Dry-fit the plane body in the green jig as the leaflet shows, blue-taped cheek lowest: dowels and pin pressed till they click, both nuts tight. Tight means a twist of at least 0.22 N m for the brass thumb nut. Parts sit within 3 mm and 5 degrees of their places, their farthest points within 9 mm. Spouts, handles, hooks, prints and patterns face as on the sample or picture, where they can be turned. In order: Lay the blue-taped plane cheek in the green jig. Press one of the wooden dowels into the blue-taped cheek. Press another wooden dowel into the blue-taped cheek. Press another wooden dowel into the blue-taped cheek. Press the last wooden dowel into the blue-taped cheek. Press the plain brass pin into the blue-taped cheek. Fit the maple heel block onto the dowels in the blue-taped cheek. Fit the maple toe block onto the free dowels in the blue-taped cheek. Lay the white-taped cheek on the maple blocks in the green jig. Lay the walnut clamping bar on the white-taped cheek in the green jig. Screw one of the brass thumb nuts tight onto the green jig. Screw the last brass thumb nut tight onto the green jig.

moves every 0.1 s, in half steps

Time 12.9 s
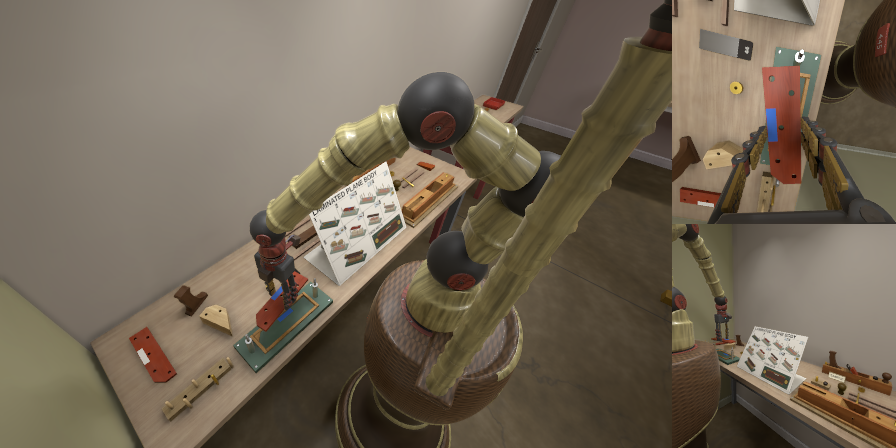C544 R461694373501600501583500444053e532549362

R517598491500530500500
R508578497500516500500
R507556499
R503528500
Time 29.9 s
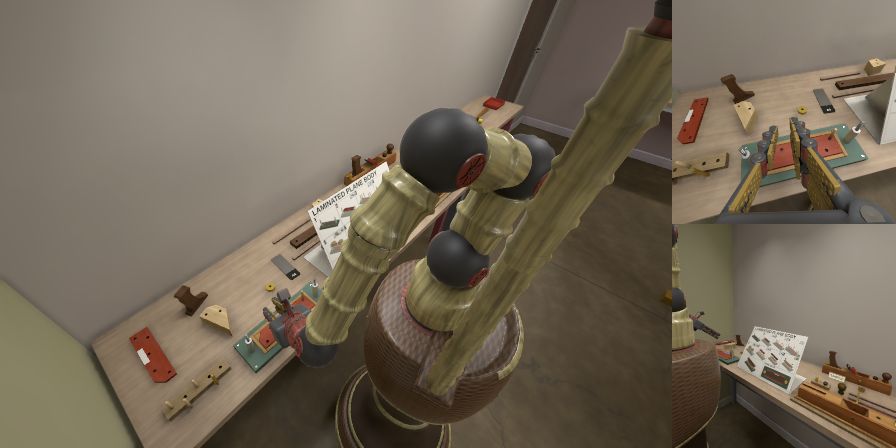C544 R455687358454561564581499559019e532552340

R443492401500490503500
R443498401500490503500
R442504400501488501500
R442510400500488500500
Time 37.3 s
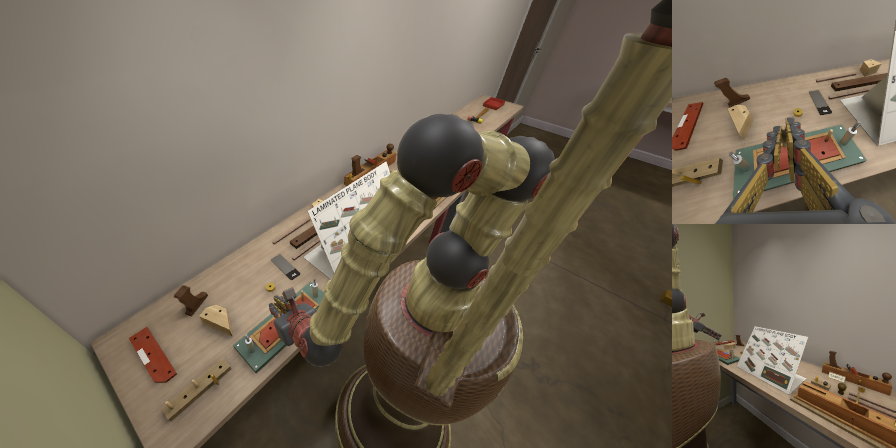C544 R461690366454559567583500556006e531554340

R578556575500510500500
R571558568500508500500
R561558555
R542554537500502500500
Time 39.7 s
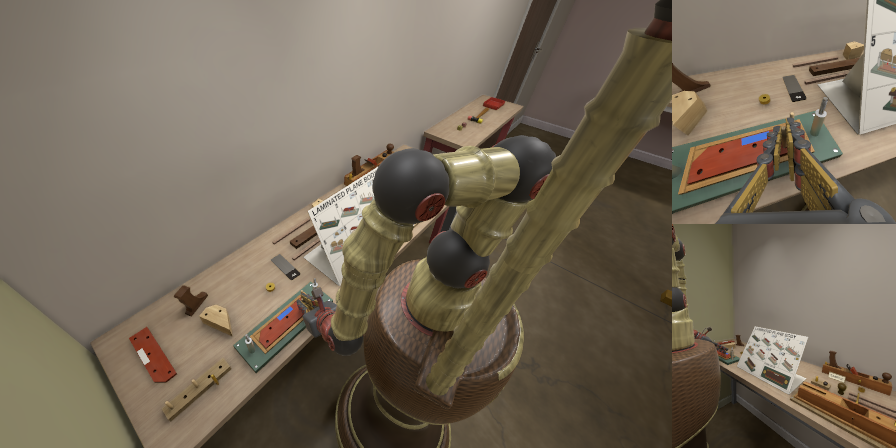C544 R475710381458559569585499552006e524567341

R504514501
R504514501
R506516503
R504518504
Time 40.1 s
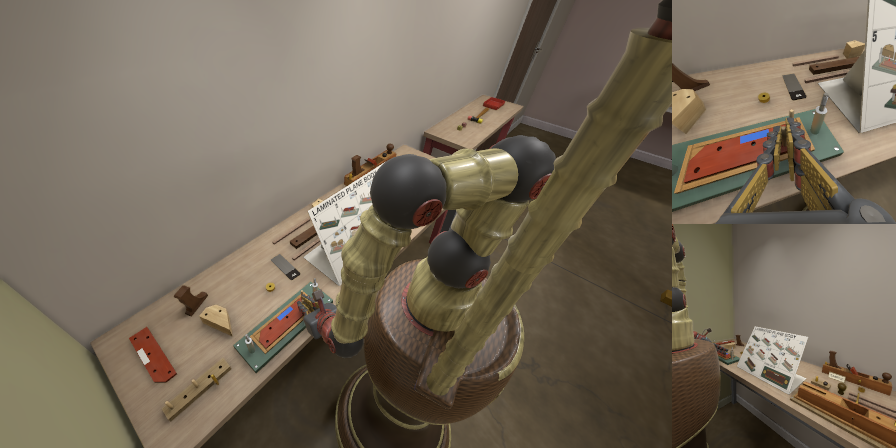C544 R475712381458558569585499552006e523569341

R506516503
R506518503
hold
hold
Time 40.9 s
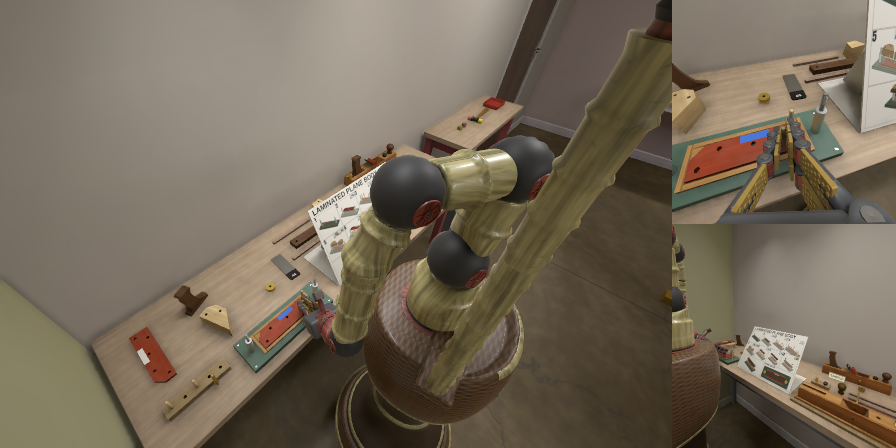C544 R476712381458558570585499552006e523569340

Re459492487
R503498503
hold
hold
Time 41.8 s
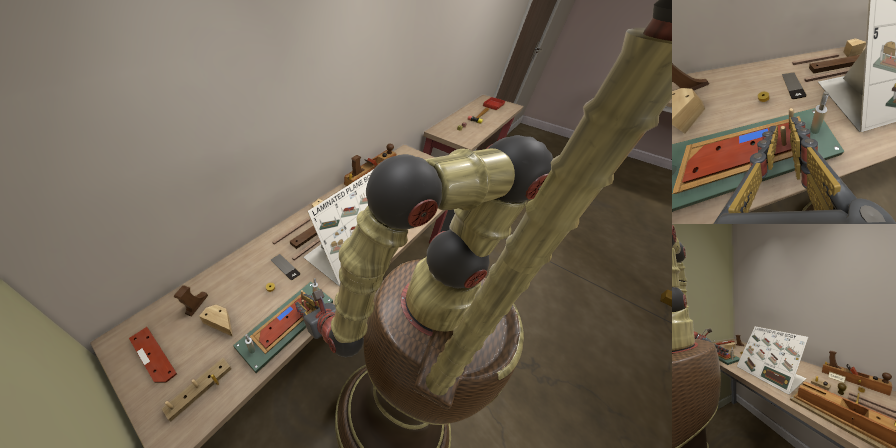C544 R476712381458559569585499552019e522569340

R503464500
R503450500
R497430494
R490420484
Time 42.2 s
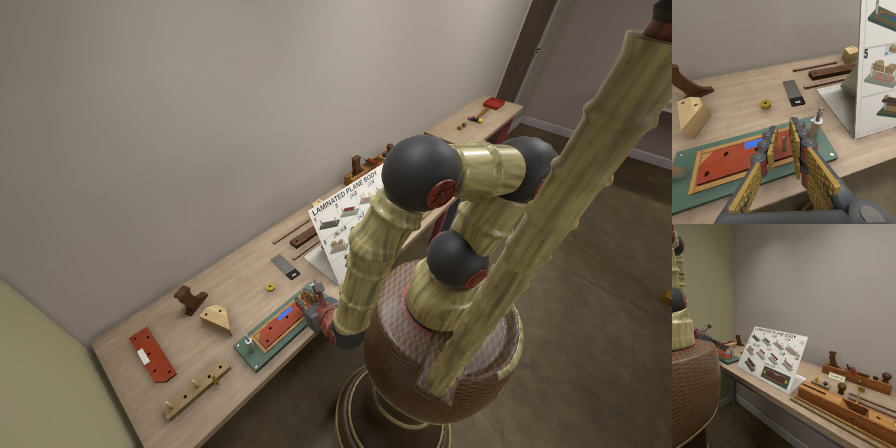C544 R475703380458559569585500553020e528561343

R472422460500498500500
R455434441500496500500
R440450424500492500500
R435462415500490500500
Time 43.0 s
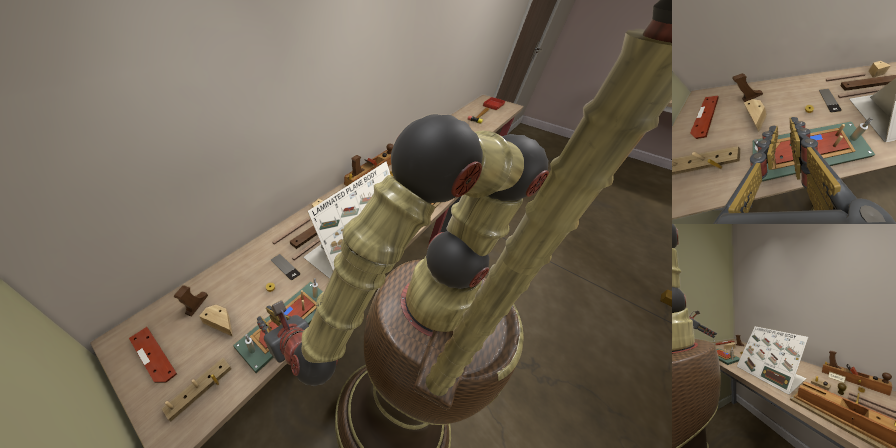C544 R453686351451559564579499561019e527552333

R435506415499488501500
R435512412499488501500
R436520414499488501500e462542456
R435526415499488501500
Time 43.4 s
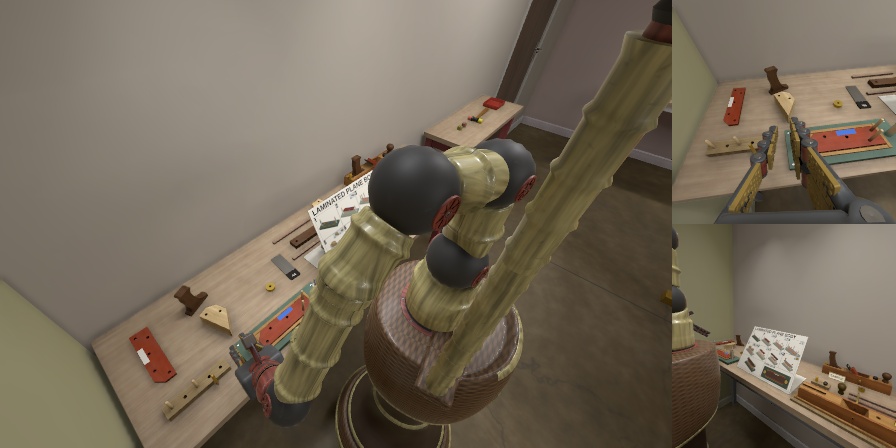C544 R440688335447559561575499566019e519558324

R436532420499488501500
R436532422499488501500
R442540434
R446544446500494503500
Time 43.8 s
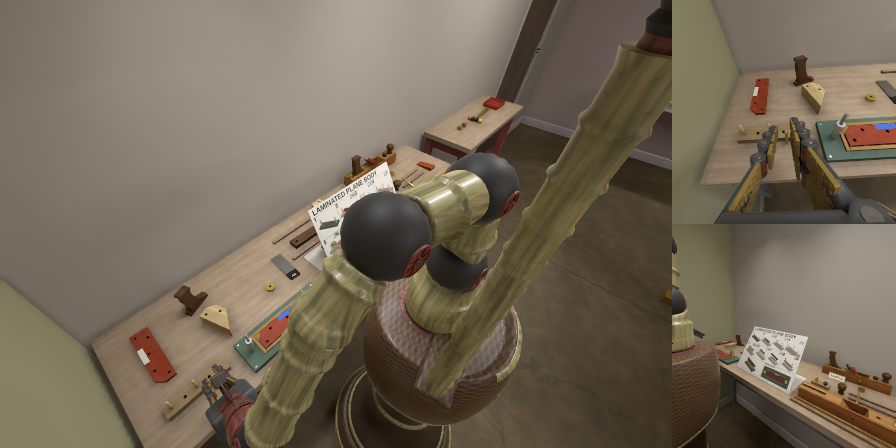C544 R425697317443559557570499571020e511568315

R459540473
R473532499
R486516511
R496506510
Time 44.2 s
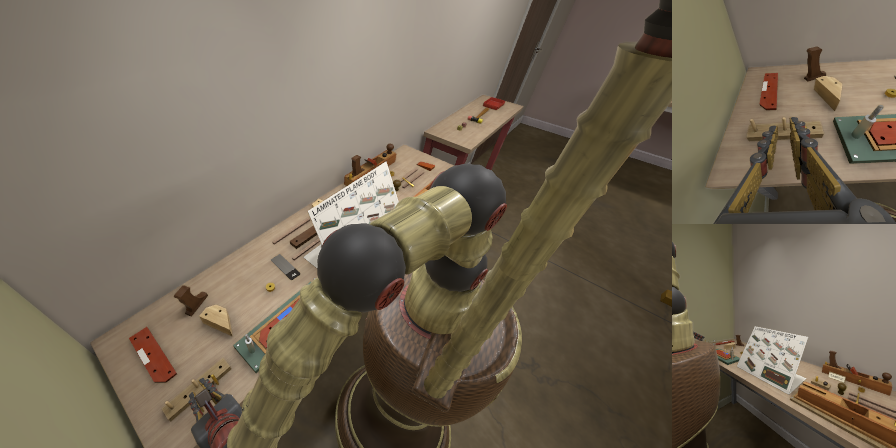C544 R418704314442559556569500572020e505576312

hold
hold
hold
hold
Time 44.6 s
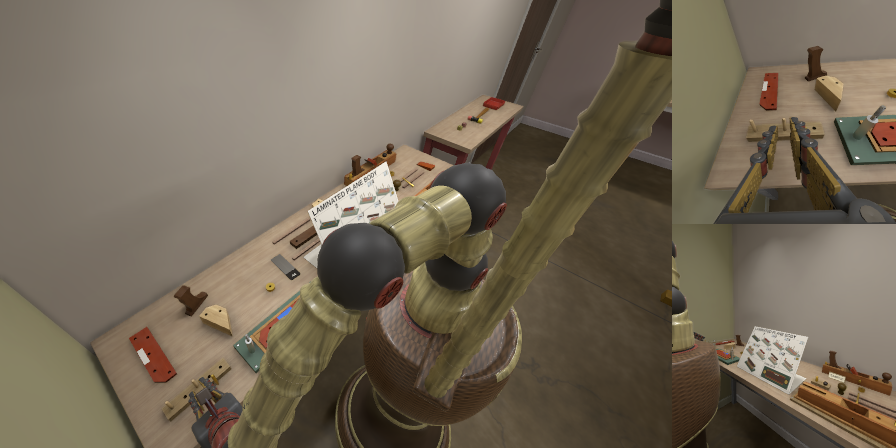C544 R418705314441559556569500573020e505576312

R499500504
R496504507
R490512513499500499500
R486518517
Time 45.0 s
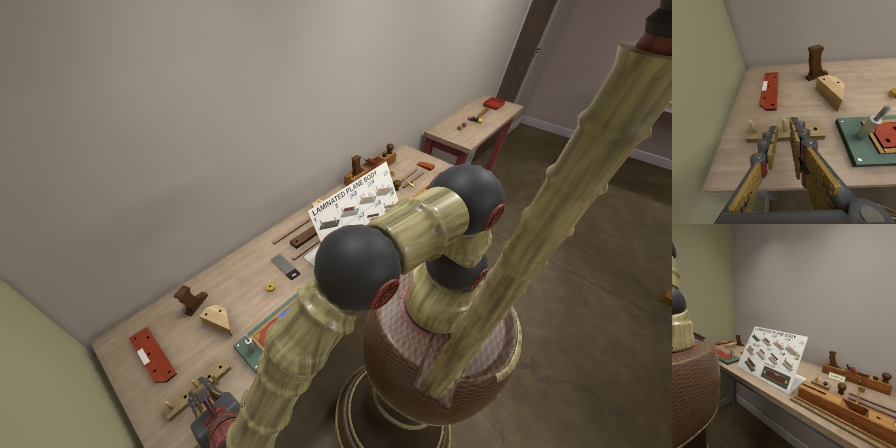C544 R416706315442559555569500572020e503577312

R482524521
R479526524
R479526524
R480524523
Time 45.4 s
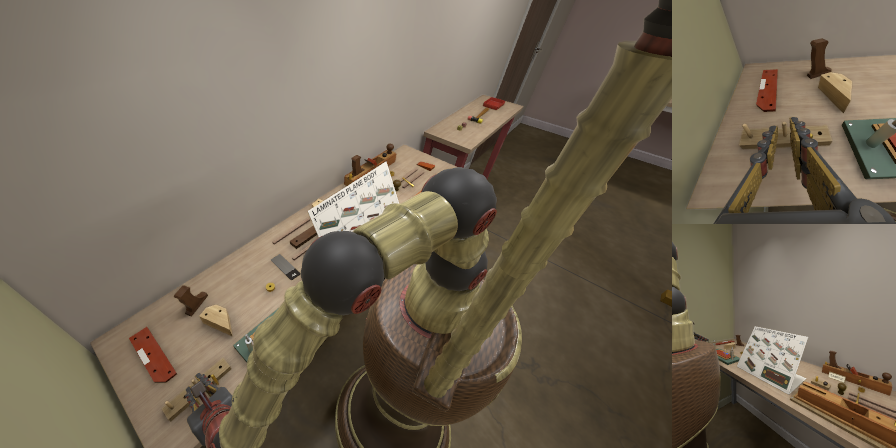C544 R412712320442560555569500572019e499582314

R483522520
R486516517
R490510513
R494504508
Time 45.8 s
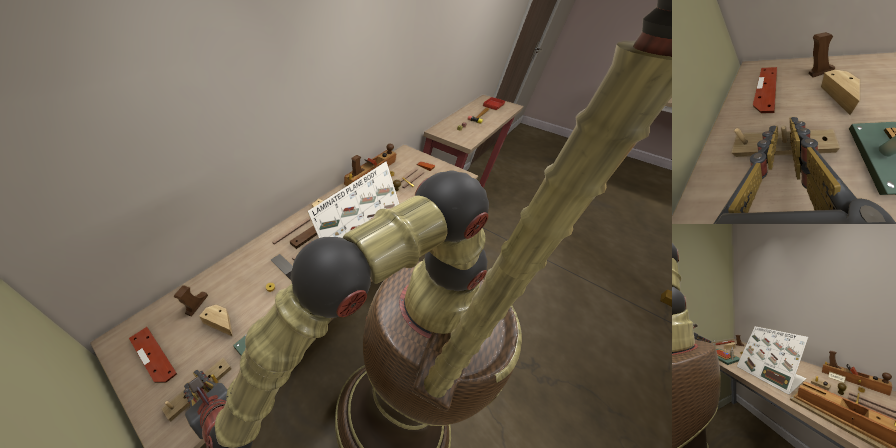C544 R408717323442560555569500572020e496586315

hold
hold
R503496500500500500481
hold
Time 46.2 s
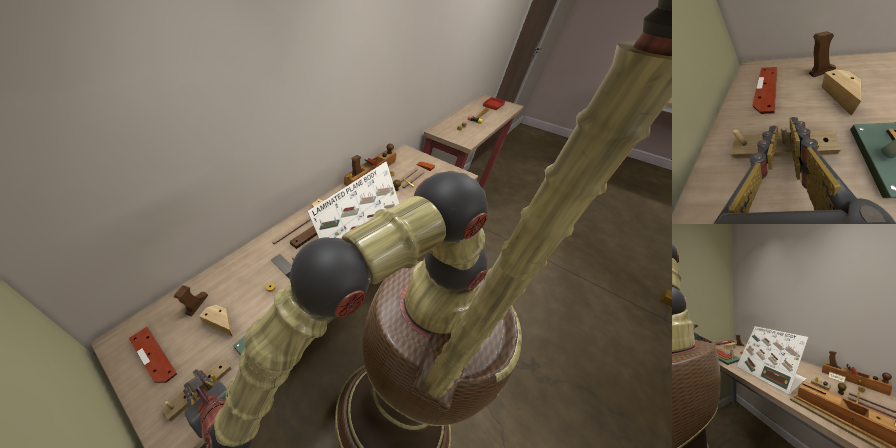C544 R408717324442560555569500572020e495586315

hold
hold
hold
hold
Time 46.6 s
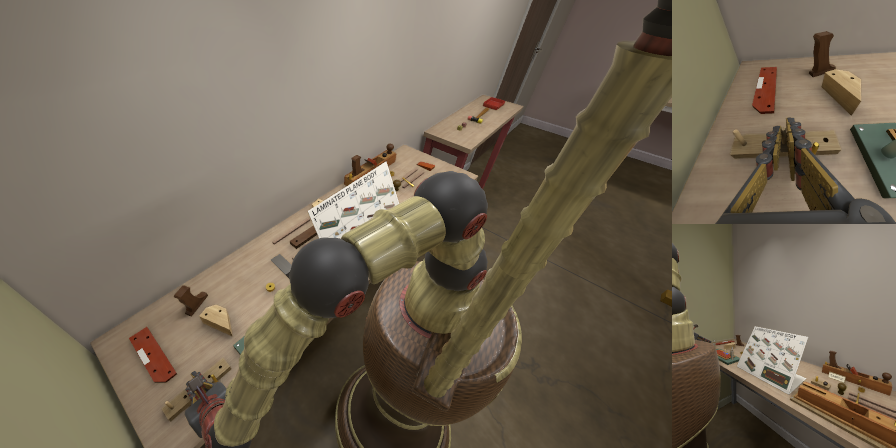C544 R408717324442560555569500572008e495586315

hold
hold
hold
hold
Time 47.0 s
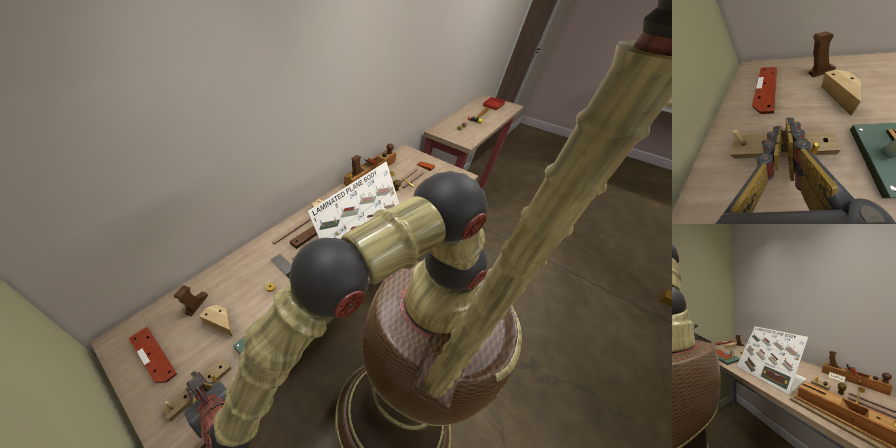C544 R408717324442560556569500572006e495586315

hold
hold
R503488500
R503478500
R504456501
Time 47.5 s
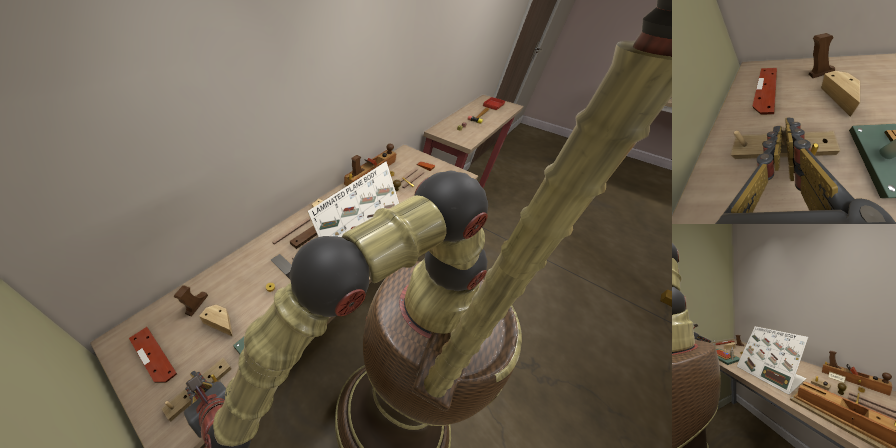C544 R408716324442560555569500572006e496585315

R508438506
R523420520
R541416538
R558418555
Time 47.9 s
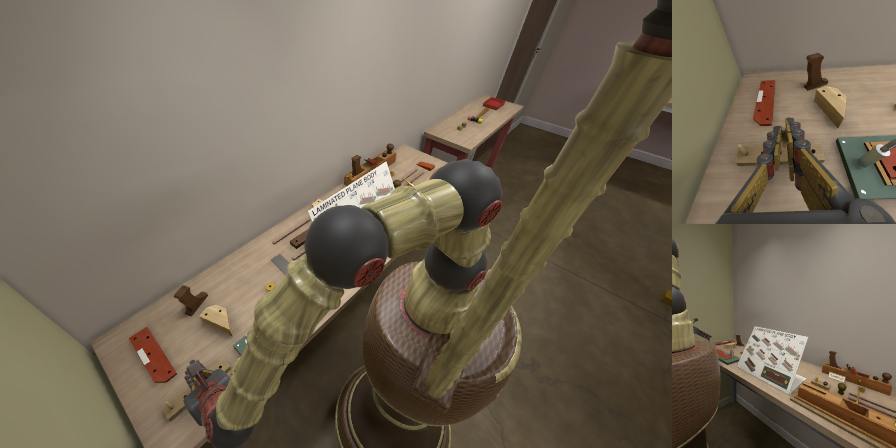C544 R411702327441560555568501573006e503572320

R568428565
R574438571
R577446573
R578452575501502501500
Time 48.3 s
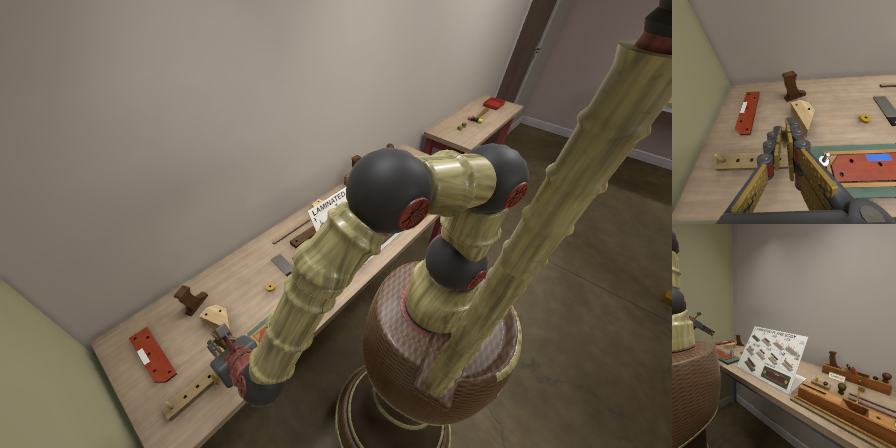C544 R426689341441560554568501573006e516558331

R581460578
R585476579e559470545
R584498578
R574534571
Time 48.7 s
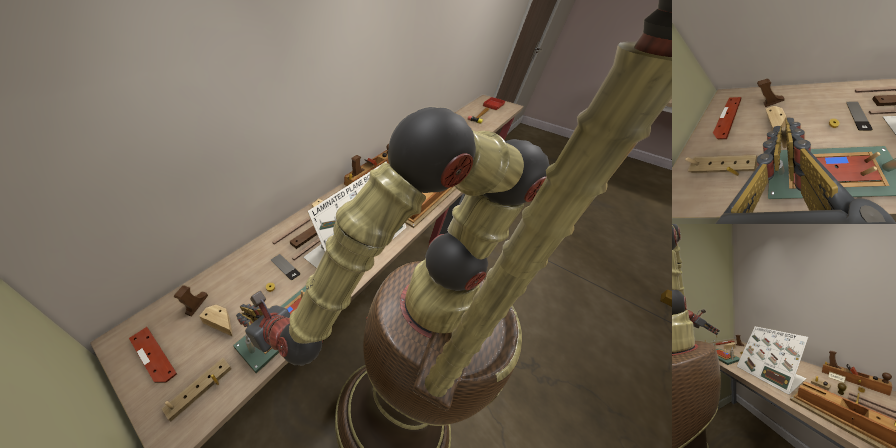C544 R442684356441560554568501573006e529551341

R558564558
R540586537
R523586520
R513572507
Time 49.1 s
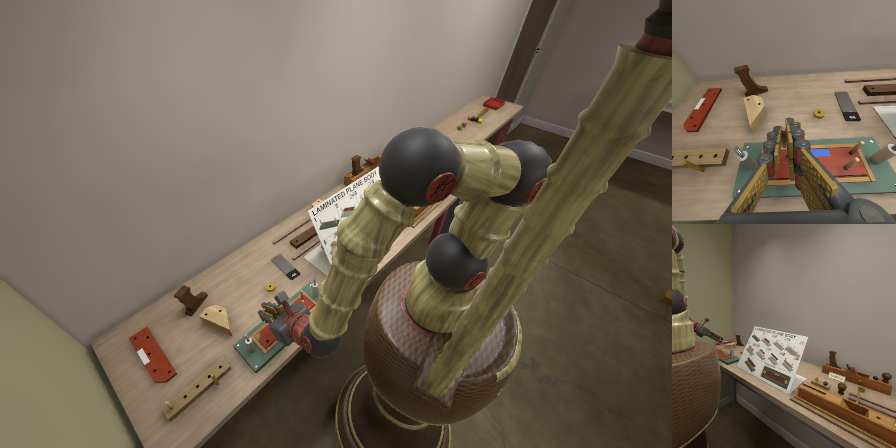C544 R450700365441559555569500572006e524561341

R508552503
R507528501
R504512501
hold
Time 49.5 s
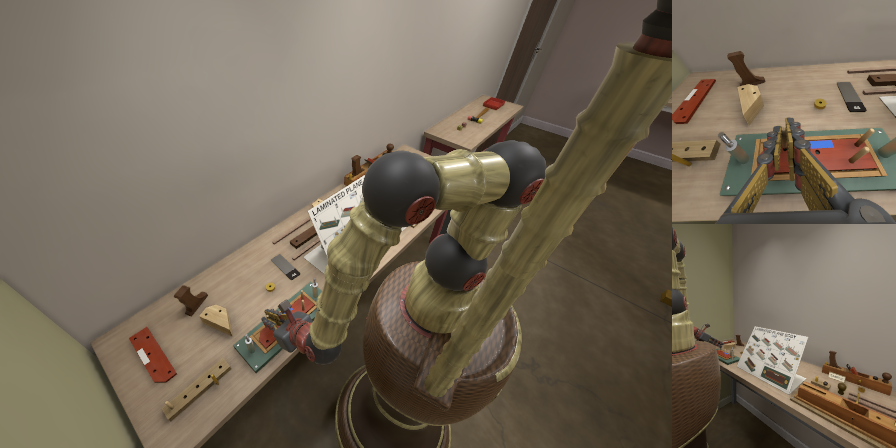C544 R451708365441559555569501572006e520567339

hold
hold
hold
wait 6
R504500501501500499500
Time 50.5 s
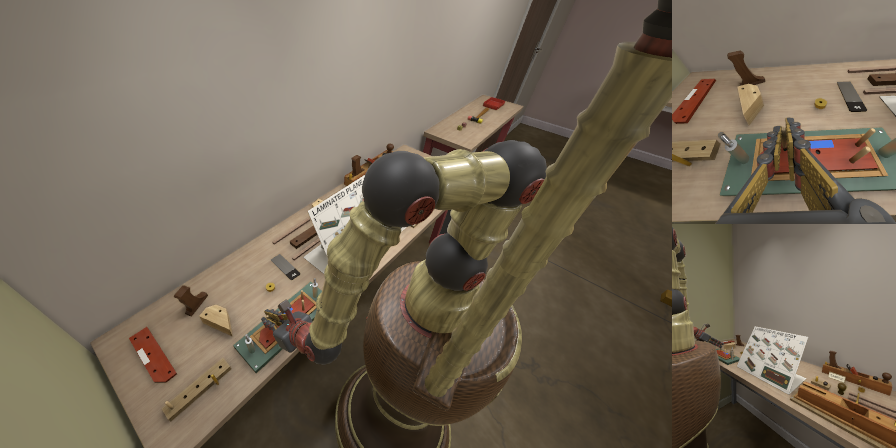C544 R451708365441559555569501573006e520567339

R504506501500500497500
R503508500500500497500
R503508500
R503508500
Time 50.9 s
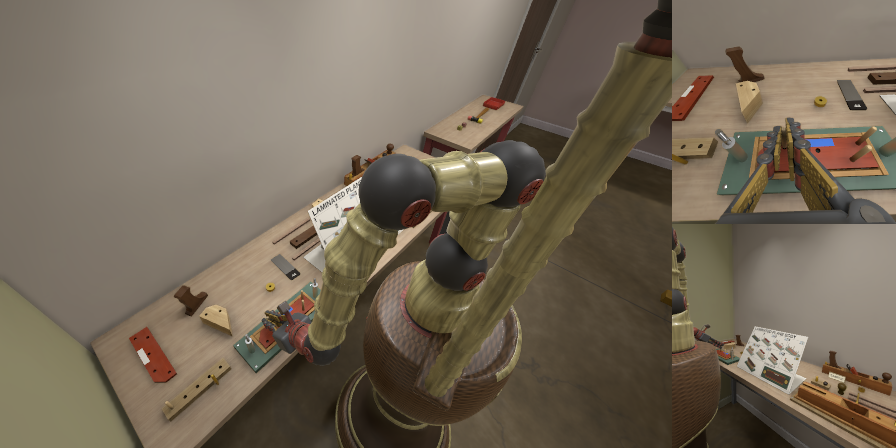C544 R451710365443560555569499572006e519568339

R504508501
R504508501
R504510501
R504514501
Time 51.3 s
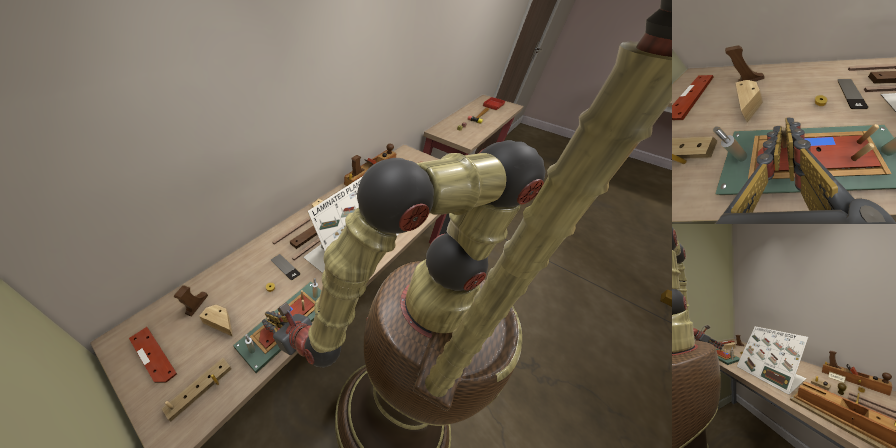C544 R451711365442560556569499572006e518569338

R504516501
R506520503
R506522503
hold
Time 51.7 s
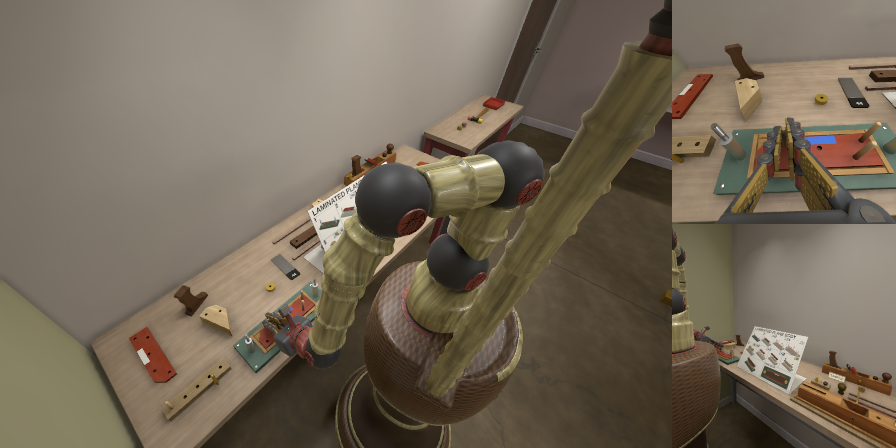C544 R451713365442559556569499572006e517571338

hold
R506508503
R504502504497500497513
R503500503
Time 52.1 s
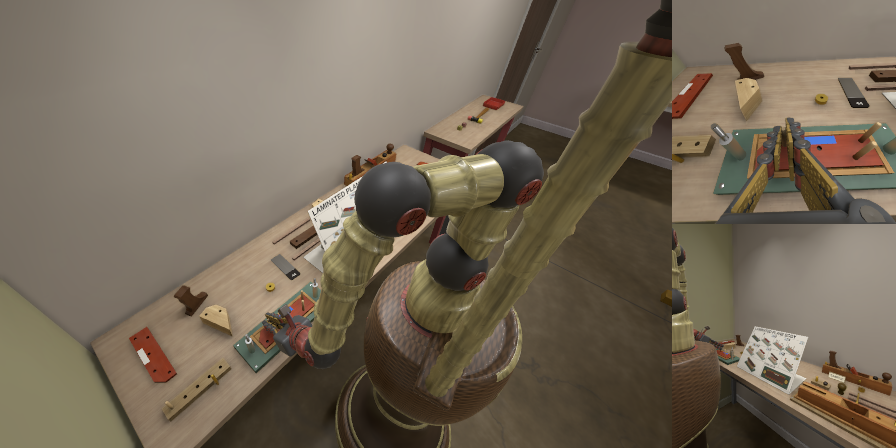C544 R451713365442559556569499572006e517571338

hold
hold
hold
hold
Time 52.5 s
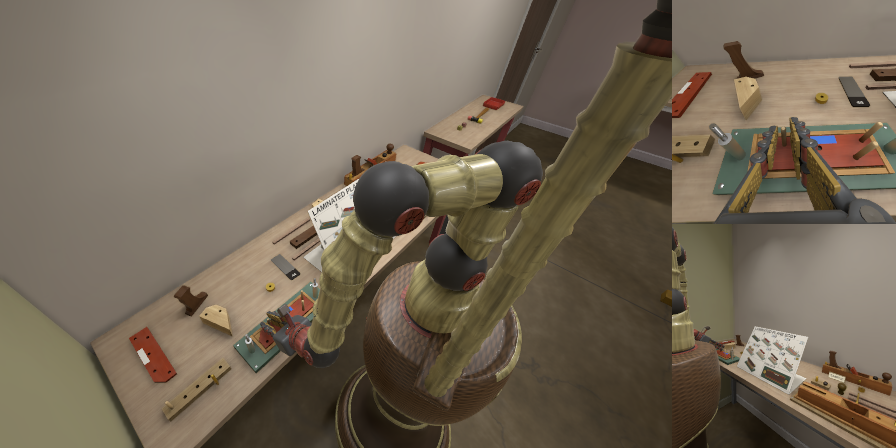C544 R451713365443560555569499572019e517570338

hold
hold
hold
R504490501
R504480501e514490506
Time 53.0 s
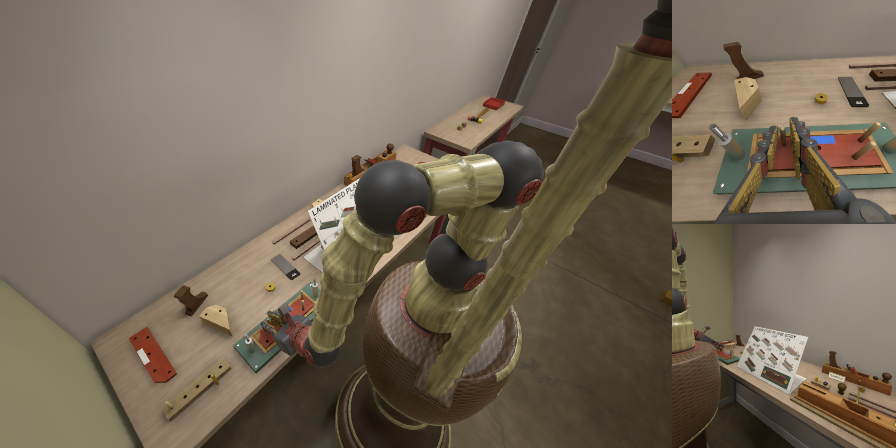C544 R451712365443560555569499572019e518570338

R503462500
R501446499
R496428490
R489422477
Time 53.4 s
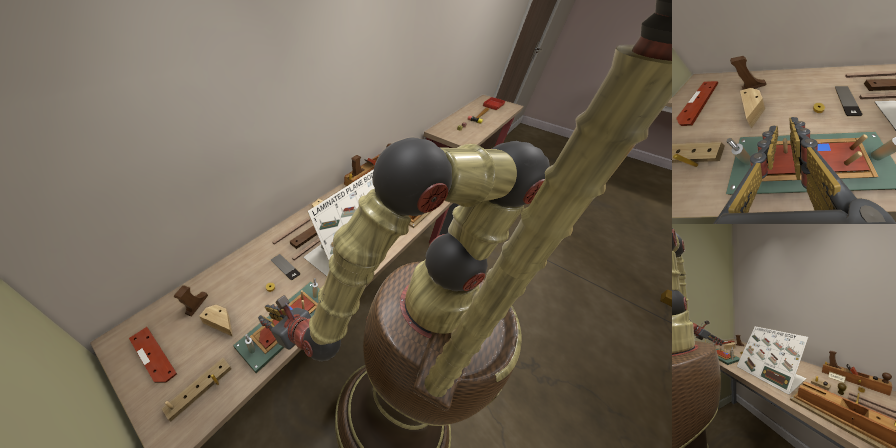C544 R451701364442560555569499573019e524562340

R470426451
R456440428501500501500
R445456411
R445470405
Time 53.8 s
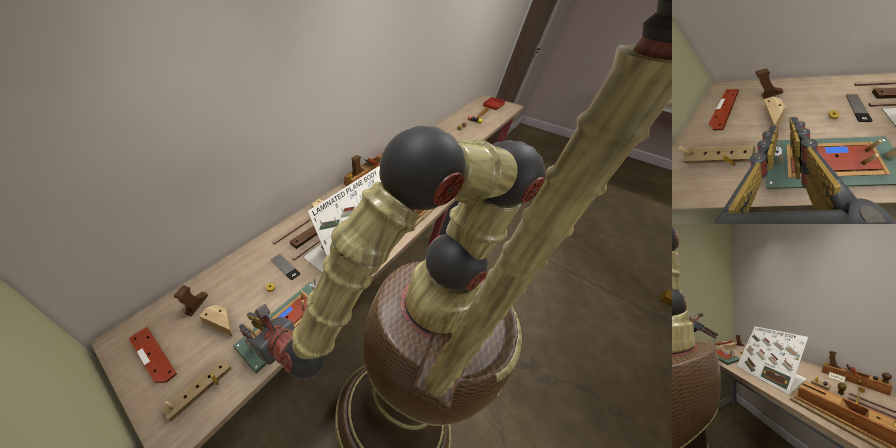C544 R441690349442560555569499573019e525556336

R443476404500500503500
R443480404
R443486404500500503500
R443492404
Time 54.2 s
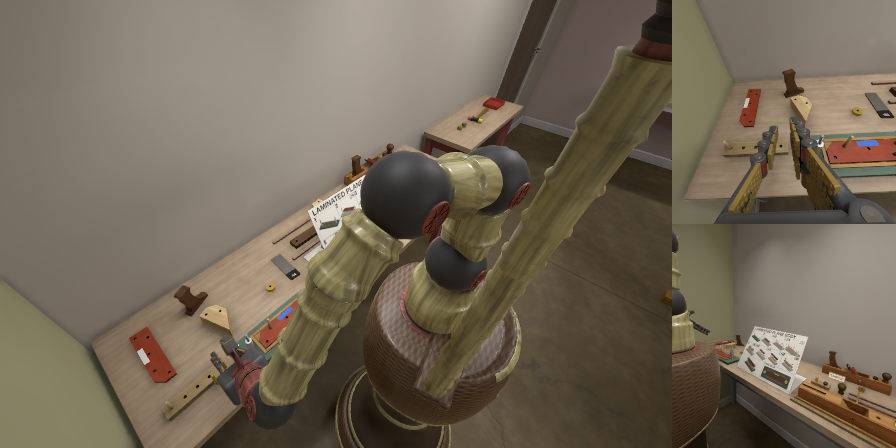C544 R429687329442559556569499572019e518559326

R443500404500498503500
R443510404500498503500
R446526410
R448540417500498503500
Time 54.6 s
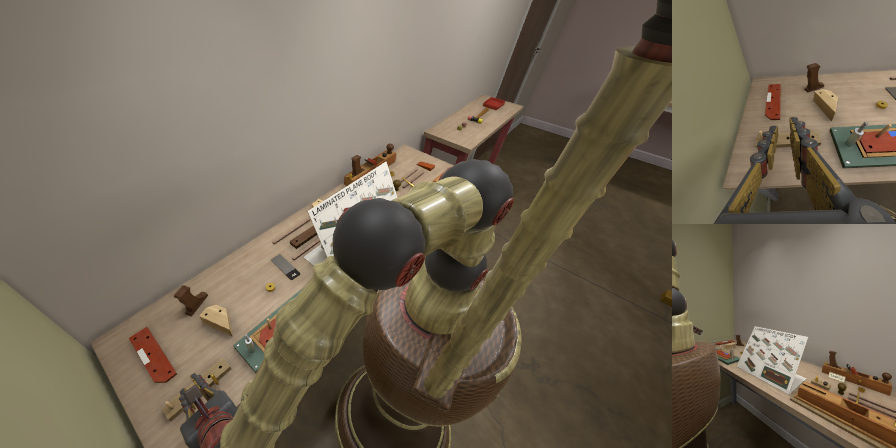C544 R417692309441558557569499572019e510567314

R452552429
R456556448
R466550477
R476536501
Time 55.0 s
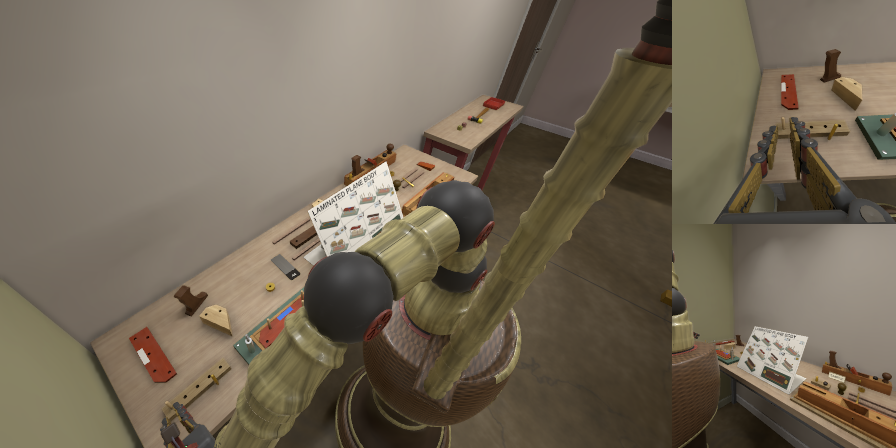C544 R408702300441557557569499572019e501581305

R487520513
R494508511
hold
hold
